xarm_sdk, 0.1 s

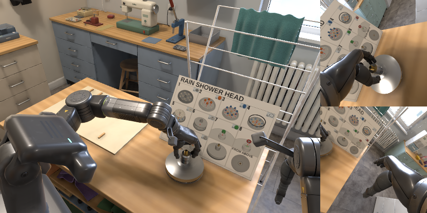R 557 -277 254, 0 0 -100, 97 24 0, 96, tips 15 -12 123, 21 106 124, 4 106 125, -13 107 122, -28 104 102. L 571 47 80, 0 0 -100, -87 50 0, 46, tips 15 -16 124, 24 -77 125, 6 -77 125, -10 -41 63, -22 -40 57. Base. Camera 61 -323 748, 57 58 -58, 73 -68 3
right.set_servo_cartesian([557.2, -276.9, 254.2, -179.9, -0.1, 103.6])
right.set_gripper_position(850)
right.move_thumb(14.9, -12.0, 123.1)
right.move_index(21.1, 105.6, 124.2)
right.move_middle(4.0, 106.3, 125.3)
right.move_ring(-12.5, 106.7, 121.6)
right.move_little(-28.1, 104.4, 102.2)
left.set_servo_cartesian([570.8, 47.1, 80.2, -179.9, 0.0, -120.0])
left.set_gripper_position(406)
left.move_thumb(14.7, -16.3, 124.1)
left.move_index(23.7, -76.8, 125.0)
left.move_middle(5.9, -77.4, 125.2)
left.move_ring(-10.2, -41.0, 62.7)
left.move_little(-21.9, -39.6, 57.0)
base.move(0.0, 0.0, 0.0)

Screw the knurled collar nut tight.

right.set_servo_cartesian([557.1, -277.0, 254.1, -179.9, 0.0, 103.6])
left.set_servo_cartesian([571.9, 46.5, 81.1, -180.0, 0.0, -93.5])
left.set_gripper_position(407)
left.move_thumb(14.8, -16.4, 124.1)
left.move_index(23.7, -76.7, 125.0)
left.move_middle(6.7, -77.4, 125.2)
left.move_ring(-10.2, -41.0, 64.2)
left.move_little(-20.9, -39.6, 59.0)
base.move(-0.1, 0.0, 0.0)
